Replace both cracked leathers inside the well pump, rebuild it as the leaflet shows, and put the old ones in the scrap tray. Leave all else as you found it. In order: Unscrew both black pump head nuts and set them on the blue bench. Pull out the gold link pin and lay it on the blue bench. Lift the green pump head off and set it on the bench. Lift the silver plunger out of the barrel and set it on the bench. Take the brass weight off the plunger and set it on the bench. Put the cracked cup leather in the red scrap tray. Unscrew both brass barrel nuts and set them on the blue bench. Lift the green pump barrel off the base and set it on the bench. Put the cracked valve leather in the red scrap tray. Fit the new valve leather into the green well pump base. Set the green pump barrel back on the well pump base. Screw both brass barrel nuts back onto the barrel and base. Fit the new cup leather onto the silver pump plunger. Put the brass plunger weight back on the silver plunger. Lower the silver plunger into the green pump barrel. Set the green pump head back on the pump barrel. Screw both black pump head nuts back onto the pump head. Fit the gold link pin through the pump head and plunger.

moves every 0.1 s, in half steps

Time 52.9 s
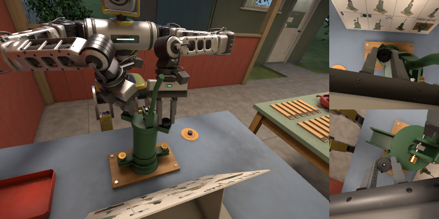C535 R479578357521593531583500444028e397540352 L510578345508593463402500479028e558530415

R500500500500500500510 L500500500500500500510
hold
L500500500
hold
L500500500500502500500
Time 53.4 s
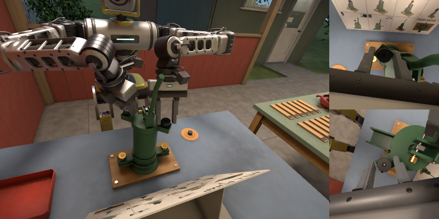C535 R479578357521593531583500444038e397540352 L510578345508593463402500479038e558530415

R499500498498532501500 L498500501500532500500
R501500497498576501500e456488507 L497500499501576502500
R502500499500600500500 L498500501500600500500
R502500499502604499500 L498500501500604500500
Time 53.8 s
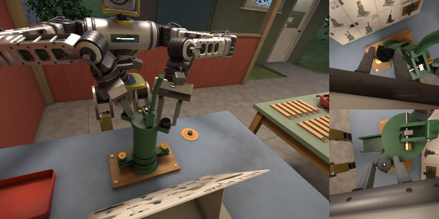C535 R479578357534593515542500409038e390538353 L510578346488593464406500533038e563533419

R501500497502604499500e471474508 L496500502500604500500
R500500496500604500500 L498500501500604500500
R499500498500604500500 L498500501499604498500
R499500498502604499500 L496500502499604498500e475510472
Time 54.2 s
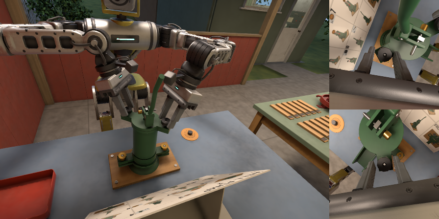C535 R479578356535593487467500406038e387532354 L509578346467593483455500589038e563538418

R498500496502604499500 L497502504500606500500
R498500496500608500500 L499500503500610500500
R499502498500614500500 L499502503500614500500
R498500496500612500500e579476500 L501500502497610499500
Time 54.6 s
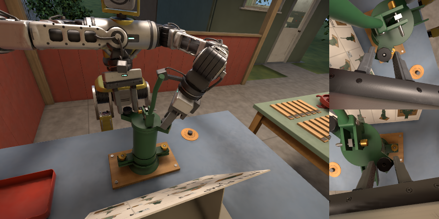C535 R479578356516593466409500458038e399527352 L509578346464593513533500594038e552539408

R497498499502602499462 L501500502497602499461e428484456
R496498502500570500500 L501500502499570498500
R498498501500530500500 L500498500500530500500
hold
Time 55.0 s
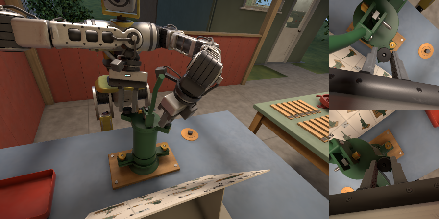C535 R478578355500593462400500498028e410525353 L509578347472593526568500573029e541537402

hold
R501498502500480500500 L500498500499478498500
R501498502500450500500 L499498498499450498500
R501498502502422499500e445510497 L499498498500422500500
